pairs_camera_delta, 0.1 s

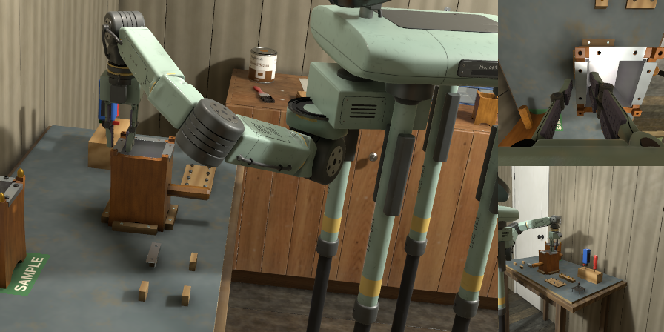R -279 -57 1640, -10 91 40, 99 11 0, 30. Base. Camera 816, 10 -91 -39

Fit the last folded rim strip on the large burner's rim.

position x=+2 y=-11 z=-7 rotation rx=+0.0 ry=-0.1 rz=-0.1 | base forward=+0 left=+0 turn_left=+0.0
